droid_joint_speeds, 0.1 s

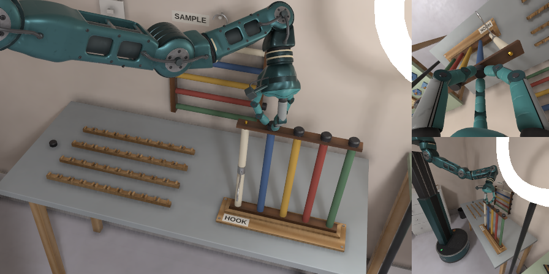R joints 8 59 41 -40 -109 -82, 617 -141 1072, 0 0 -100, 44 90 0, 17, tips 0 -17 152, 15 8 152, -14 8 151. Torso joints 806. Base. Camera -49 -744 1759, 47 61 -64, 80 -59 2

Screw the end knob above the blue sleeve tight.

[0.00, 0.00, 0.00, 0.00, 0.00, 0.00, 0.98, 0.000, 0.000, 0.000, 0.000, 0.000, 0.000, 0.000, 0.000, 0.000, 0.000, 0.000, 0.000, 0.00]
